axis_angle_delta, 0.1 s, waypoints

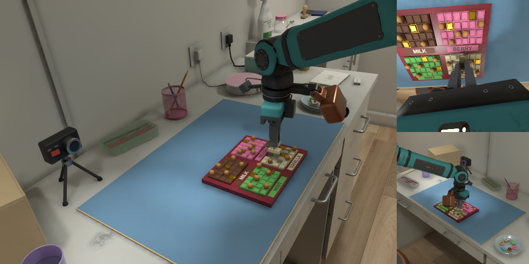R 602 -225 69, 0 -1 -100, 26 -97 1, 10. Camera 261 430 527, 59 -64 -50, -77 -64 -9

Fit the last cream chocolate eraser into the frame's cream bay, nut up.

position: -0.7 0.6 -0.1; rotation: 0.48 0.55 0.68 0.3; gripper: 0.0
